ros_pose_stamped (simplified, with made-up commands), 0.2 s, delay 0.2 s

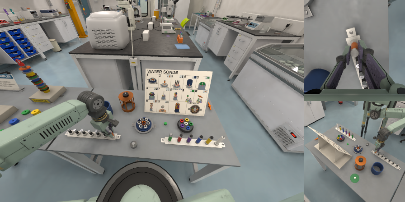R 558 139 59, 0 0 -100, -83 55 0, 16. Base. Camera 235 -20 581, 68 -17 -71, -24 -97 0
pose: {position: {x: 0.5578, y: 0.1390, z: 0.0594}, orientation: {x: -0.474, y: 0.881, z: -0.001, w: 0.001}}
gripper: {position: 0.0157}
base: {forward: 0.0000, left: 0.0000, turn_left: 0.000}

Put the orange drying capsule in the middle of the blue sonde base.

pose: {position: {x: 0.5629, y: 0.1021, z: 0.0965}, orientation: {x: -0.540, y: 0.842, z: 0.003, w: 0.000}}
gripper: {position: 0.0005}
base: {forward: -0.0001, left: 0.0001, turn_left: 0.000}
